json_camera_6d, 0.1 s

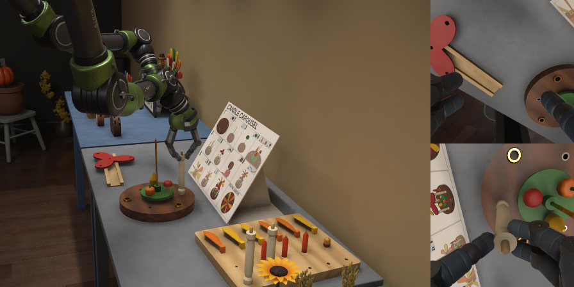R -101 36 1524, -5 95 32, -96 5 -29, 12, tips 0 -15 143, 12 14 145, -12 15 145. L -235 -127 1723, -9 97 20, 79 19 -58, 75, tips 0 47 145, 12 -46 147, -12 -45 147. Base. Camera 685, 3 -95 -32
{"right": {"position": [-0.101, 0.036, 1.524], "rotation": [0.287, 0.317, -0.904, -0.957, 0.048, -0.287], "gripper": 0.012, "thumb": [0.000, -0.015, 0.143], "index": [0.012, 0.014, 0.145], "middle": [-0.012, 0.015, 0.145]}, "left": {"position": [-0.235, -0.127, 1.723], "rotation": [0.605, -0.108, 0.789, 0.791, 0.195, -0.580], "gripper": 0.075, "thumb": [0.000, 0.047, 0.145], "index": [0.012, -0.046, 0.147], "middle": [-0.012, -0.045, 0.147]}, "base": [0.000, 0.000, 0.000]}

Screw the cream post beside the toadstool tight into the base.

{"right": {"position": [-0.101, 0.035, 1.522], "rotation": [-0.284, 0.296, -0.912, -0.958, -0.124, 0.258], "gripper": 0.000, "thumb": [0.000, 0.002, 0.136], "index": [0.012, 0.002, 0.140], "middle": [-0.012, 0.002, 0.140]}, "left": {"position": [-0.235, -0.127, 1.723], "rotation": [0.606, -0.108, 0.788, 0.791, 0.193, -0.581], "gripper": 0.076, "thumb": [0.000, 0.047, 0.145], "index": [0.012, -0.046, 0.147], "middle": [-0.012, -0.045, 0.147]}, "base": [0.000, 0.000, 0.000]}
